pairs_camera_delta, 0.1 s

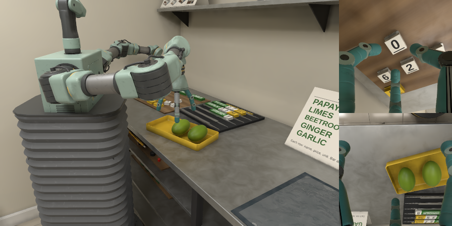R 27 -7 953, 0 93 36, 0 -36 93, 142, tips 0 -82 147, 71 41 147, -71 41 147. L -92 -211 1795, 0 93 36, 60 29 -75, 52, tips 0 34 147, 29 -17 147, -29 -17 147. Base. Camera 523, 0 -93 -36

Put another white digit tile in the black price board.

R: position x=+0 y=+0 z=+0 | L: position x=+0 y=+10 z=+4 grip=+1 thumb thumb_x=+0 thumb_y=+0 thumb_z=+0 index index_x=+0 index_y=+0 index_z=+0 middle middle_x=+0 middle_y=+0 middle_z=+0 | base forward=+0 left=+0 turn_left=+0.0
